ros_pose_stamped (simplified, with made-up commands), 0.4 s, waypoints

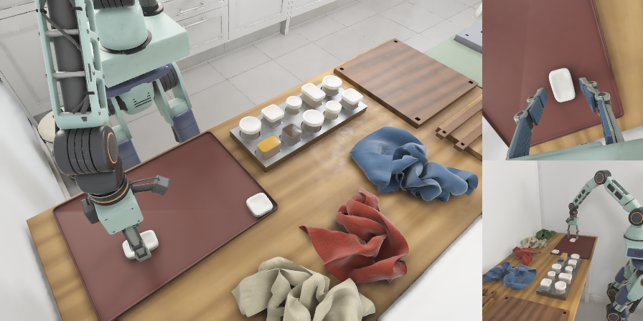R 516 -241 46, 1 0 -100, 99 -16 1, 68. Base. Camera 868 -256 669, -48 40 -78, 62 79 2
pose: {position: {x: 0.5158, y: -0.2414, z: 0.0456}, orientation: {x: 0.761, y: 0.648, z: 0.004, w: 0.002}}
gripper: {position: 0.0677}
base: {forward: 0.0000, left: 0.0000, turn_left: 0.000}

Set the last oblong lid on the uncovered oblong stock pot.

pose: {position: {x: 0.5151, y: -0.2409, z: 0.0265}, orientation: {x: 0.764, y: 0.645, z: 0.000, w: 0.001}}
gripper: {position: 0.0557}
